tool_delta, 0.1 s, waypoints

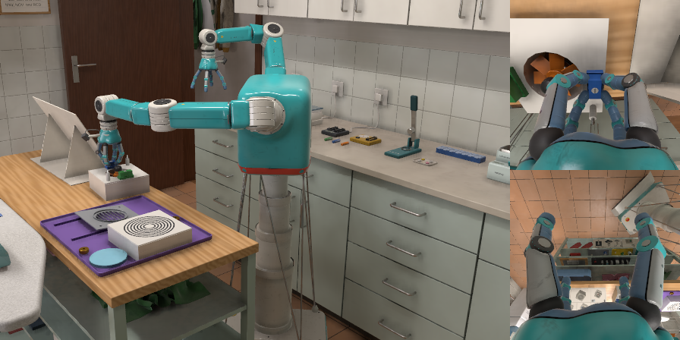R -199 423 2395, 0 100 0, -9 0 -100, 126, tips 0 -73 123, 72 0 123, 0 72 123, -72 0 123. L -523 620 1908, -1 100 0, -99 -2 16, 26, tips 0 20 123, 20 0 123, 0 -20 123, -20 0 123. Base. Camera 710, 0 32 95, 100 -1 0

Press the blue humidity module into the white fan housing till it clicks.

R500500499500500500500i500500500r500500500 L500500503500500500512t500507500i508500500m500492500r492500500 B500500500
